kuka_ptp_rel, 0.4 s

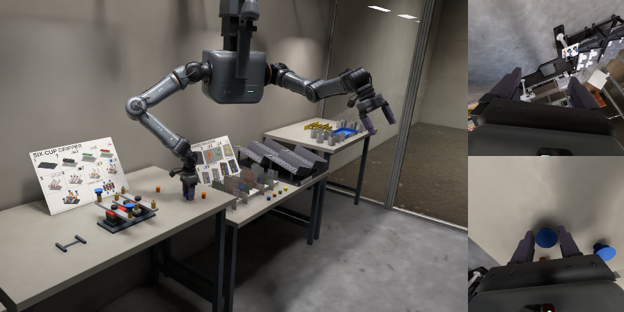R joints 17 64 -73 112 -45 -42 10, 210 -304 872, 0 0 -100, -96 -26 0, 48. L joints 78 8 -22 37 -18 -87 21, 807 307 1357, 43 37 -83, -9 93 36, 94. Torso joints 632. Base. Camera 1877 -743 1658, -88 36 -31, 36 93 5

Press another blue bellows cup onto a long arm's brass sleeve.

R: GRIP(42.1)
